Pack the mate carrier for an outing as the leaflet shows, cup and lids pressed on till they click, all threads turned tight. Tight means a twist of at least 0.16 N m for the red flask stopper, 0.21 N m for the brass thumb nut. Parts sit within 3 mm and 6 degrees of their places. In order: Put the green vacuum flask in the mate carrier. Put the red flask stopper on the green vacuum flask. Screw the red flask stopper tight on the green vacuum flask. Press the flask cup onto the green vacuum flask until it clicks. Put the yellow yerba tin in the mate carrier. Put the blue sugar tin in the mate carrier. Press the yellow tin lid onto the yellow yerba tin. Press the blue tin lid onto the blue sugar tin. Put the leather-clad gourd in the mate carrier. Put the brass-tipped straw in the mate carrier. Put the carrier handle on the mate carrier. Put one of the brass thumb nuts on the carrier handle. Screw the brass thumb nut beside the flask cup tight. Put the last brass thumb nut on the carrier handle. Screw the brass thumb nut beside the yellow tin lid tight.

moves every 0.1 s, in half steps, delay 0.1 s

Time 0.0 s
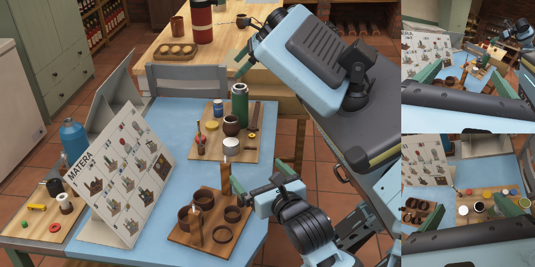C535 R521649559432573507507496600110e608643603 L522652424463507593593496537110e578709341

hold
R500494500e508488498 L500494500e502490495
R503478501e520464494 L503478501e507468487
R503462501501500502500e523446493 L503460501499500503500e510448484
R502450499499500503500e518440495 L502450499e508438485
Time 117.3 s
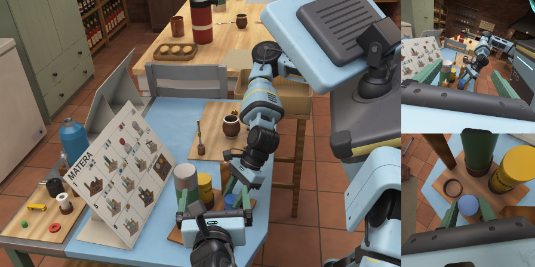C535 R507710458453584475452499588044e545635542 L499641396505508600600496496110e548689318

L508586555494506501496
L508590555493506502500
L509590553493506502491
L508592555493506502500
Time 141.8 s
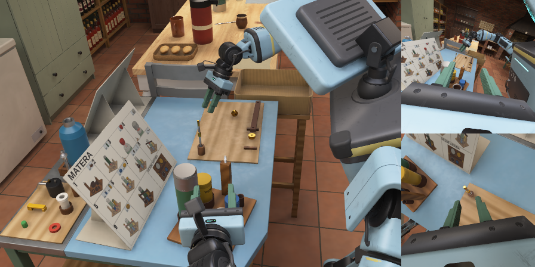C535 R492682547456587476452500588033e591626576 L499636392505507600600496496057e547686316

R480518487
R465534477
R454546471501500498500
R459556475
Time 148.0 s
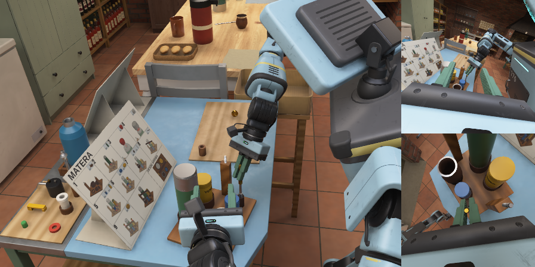C535 R514697468462585465432500573007e558623555 L499636392505507600600496496057e547686316

R500504500
hold
hold
R502500501500500500514
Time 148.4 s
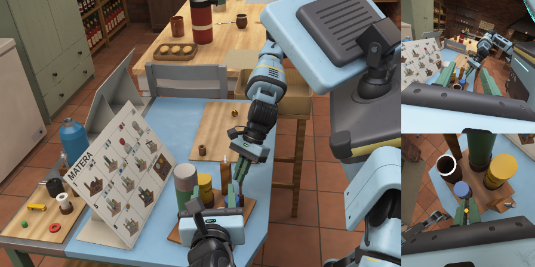C535 R514699468462585465432500573007e558624555 L499636392505507600600496496057e547686316

hold
R500500500
hold
hold
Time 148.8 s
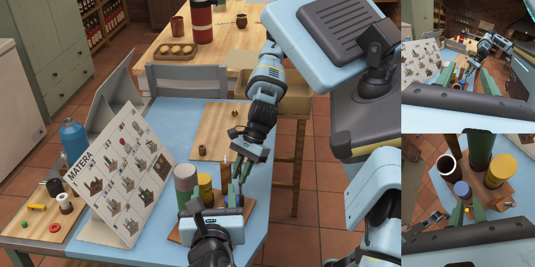C535 R514699469462585465432500573021e558624555 L499636392505507600600496496057e547686316

hold
hold
hold
R500488500
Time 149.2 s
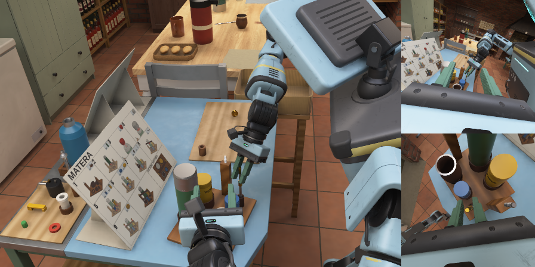C535 R514699468462585465432500573021e558624555 L499636392505507600600496496057e547686316

R500474500
R500454500e511462499
R500438503 Le499504504
R502430520
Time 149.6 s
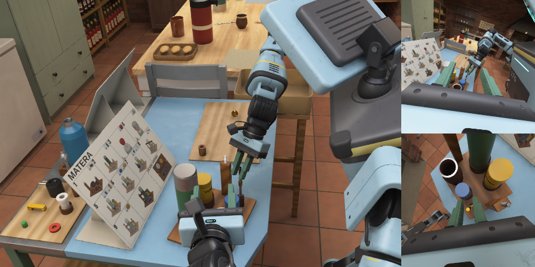C535 R514693469462585465432500573021e560620555 L499635392505507600600496496057e547686316

R506440543500498497500
R509470569500492500500
R514518588501490498500e572526557
R515536596501488498500e578536557
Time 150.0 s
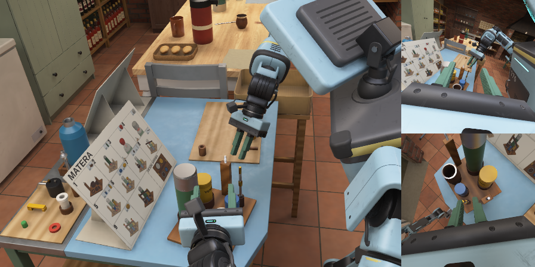C535 R515681477463585464430500571021e571616563 L499635392505507600600496496057e546686316

R515536596500488500500e581544552
R517536598500486500500e583546546
R518534596501486498504e578540534
R517532598501484498500e573536527
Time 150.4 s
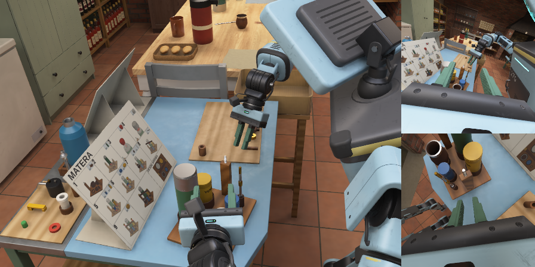C535 R518689499466586461424500564021e589625575 L499636392505507600600496496057e547686316

R517534598501484498503e568538521
R517530598500484500500e560530515
R519530597500482500504
R518528599501482498500
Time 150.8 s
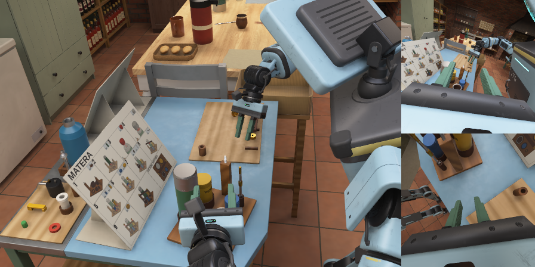C535 R522697524472586456416500554032e607634580 L499636392505507600600496496057e546686316

R517528598501484498504
R518526599501484498500
R520524600500482500503
R523520600502484501500
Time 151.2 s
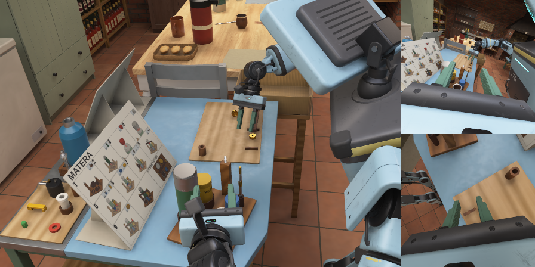C535 R526703546479586454410501543039e612638581 L499636392505507600600496496057e546686316

R525516600503484500504e507500501
R528510599501484498500
R527506598500486500503
R531504599501486498500
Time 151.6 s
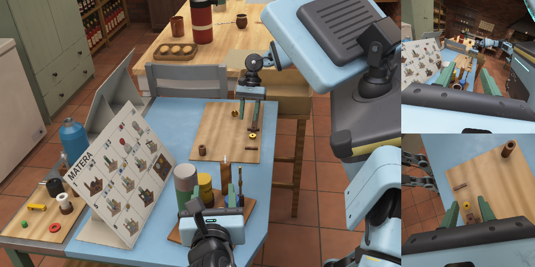C535 R532706568484586452405500532046e613639581 L499636392505507600600496496057e546686316

R532498597503488500500
R533494590500490500500
R532494579501492498500
R522496556501494498500
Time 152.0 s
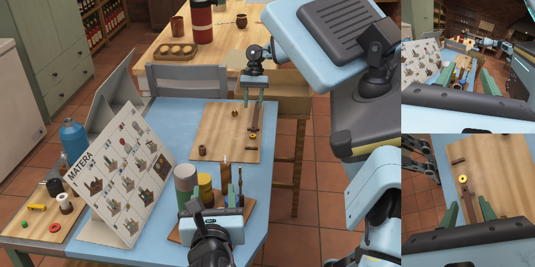C535 R538706587488586451403500524046e612640581 L499636392505507600600496496057e546686316

R512496533500496500503
R504498514
hold
R500500500
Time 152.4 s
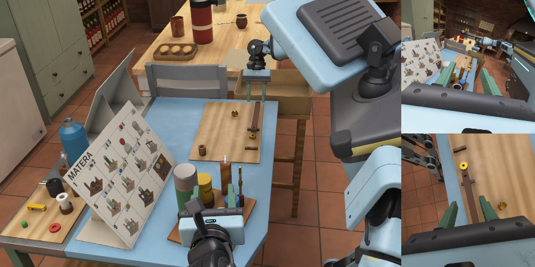C535 R542705595489586450402500521049e609640580 L499636392505507600600496496057e546686316

hold
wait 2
R501512506e493496499
R503526510503498500500e484498500
R500544513
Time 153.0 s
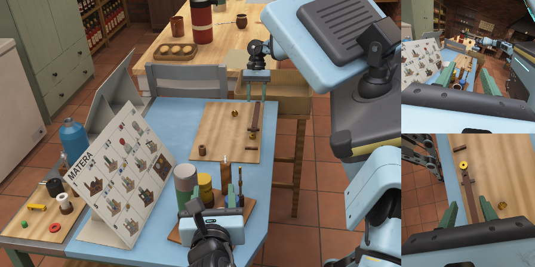C535 R542706596490586451402500521049e609640580 L499636392505507600600496496057e546686316

R502560517500498500500
R503564515
R503558510
R501546506
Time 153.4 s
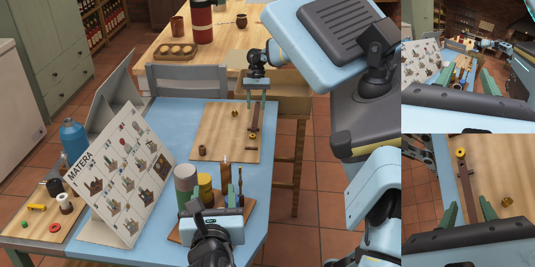C535 R542718599491587451402500520049e603643580 L499636392505507600600496496057e546686316

R500532503
R500516500
hold
hold
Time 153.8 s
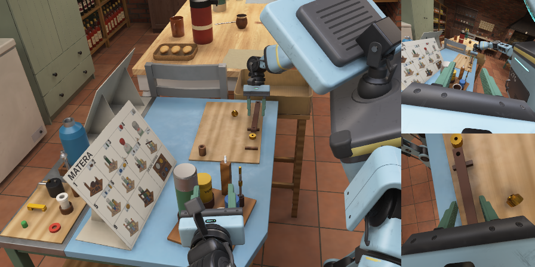C535 R542725600490587451402500520049e599647579 L499636392505507600600496496057e546686316

hold
R500500500500498500461
hold
R500500500500500500500
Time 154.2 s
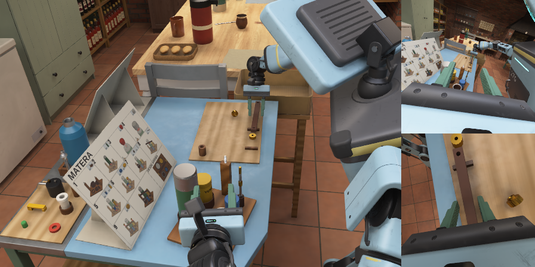C535 R542725600491587451402500519028e599647579 L499636392505507600600496496057e546686316

hold
hold
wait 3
R500488500
R498470499
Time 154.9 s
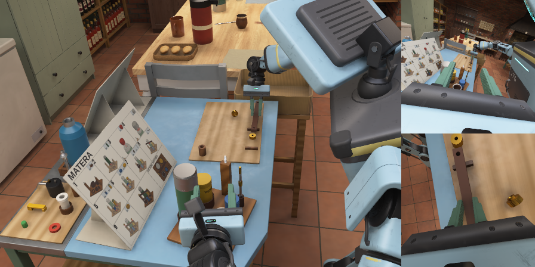C535 R543725600491587451402500519021e600646579 L499636392505507600600496496057e546686316

R496446489
R491430473
R483430448
R475438426
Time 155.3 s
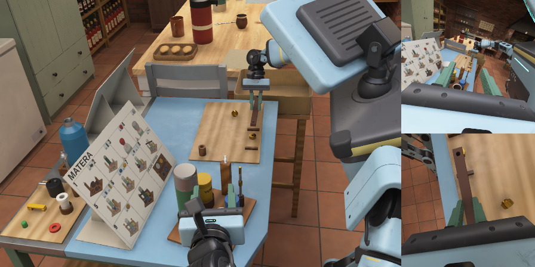C535 R541714597490587451402500519021e605642580 L499636392505507600600496496057e546686316

R469444414500502500500e529478502
R467448413
R470448412500504500500
R469448411500504500500
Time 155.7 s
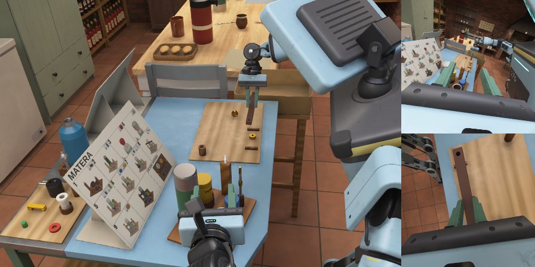C535 R534700576490587452402500521021e612637580 L499636392505507600600496496057e546686316

R469448411500504500500
R469450411500506500500
R467448413499506502500e484478500
R469448414500506500500e474476494
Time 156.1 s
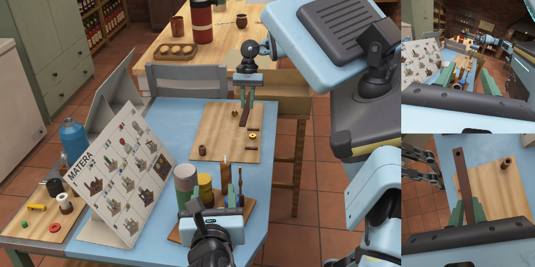C535 R528689557488587453403500525021e610634580 L499636392505507600600496496057e546686316

R469448414500506500500e471476495
R470452409500506500500e465472493
R468452408500506500500e459470490
R470458407500506500500e456468488
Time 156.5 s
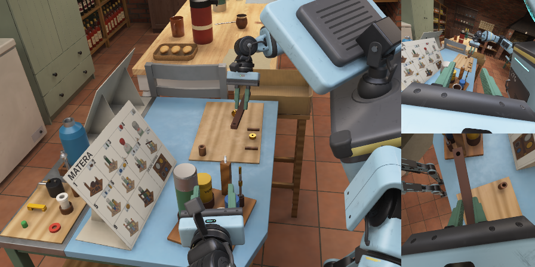C535 R522679539486588454404500529021e605629579 L499636392505507600600496496057e546686316

R471464405500506500500e451466484
R472468404500506500500e449462480
R477484400500506500500
R480498397502506501500
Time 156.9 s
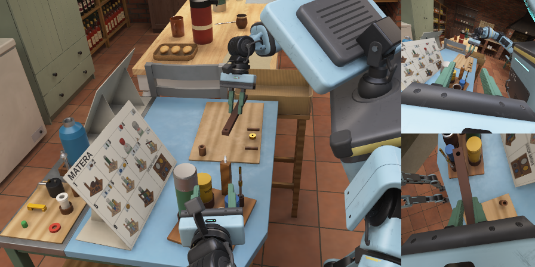C535 R516671518485588455406500533021e594621575 L499636392505507600600496496057e546686316

R481514398500506503500
R482528401499506502500e436476464
R476532404500506500500
R468528405
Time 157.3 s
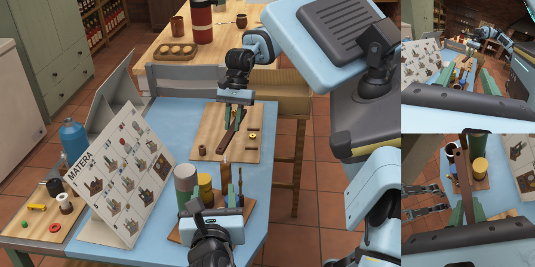C535 R511674493482588456407500538021e575614565 L499635393505507600600496496057e546686316

R458524405500504500500
R450516409500506503500
R448512418e431488429
R452508429500504500500e441490433
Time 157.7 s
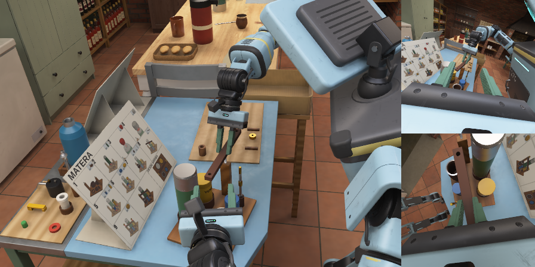C535 R503678474481588458409500541021e562613555 L499636392505507600600496496057e546686316

R463504450
R475500470
R489502488
hold
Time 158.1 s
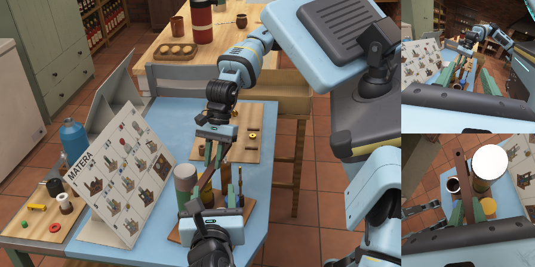C535 R495680462480589458409500542021e552612543 L499636392505507600600496496057e546686316

hold
R497500490
R493502479
R493512477
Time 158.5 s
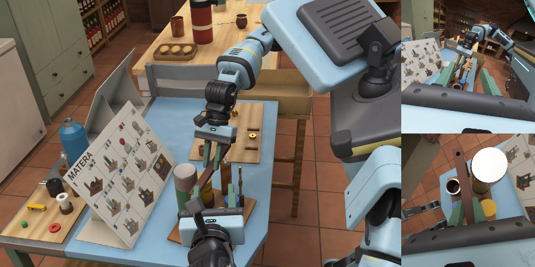C535 R494680460480588458409500542021e551612541 L499636393505507600600496496057e546686316

R493522479
R496526489
R498526496
R500530500
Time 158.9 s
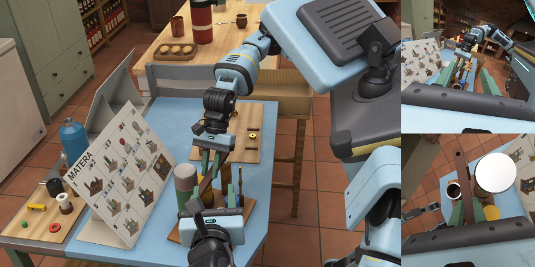C535 R493684457480589458409500542021e548614539 L499636392505507600600496496057e546686316

R500538500
R498526499
R500518500
R501512498
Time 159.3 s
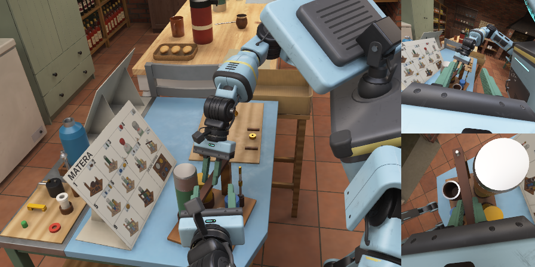C535 R493690457480589458409500542021e547617538 L499636392505507600600496496057e546686316

hold
hold
R500504500
R500502500500500500511
R500500500
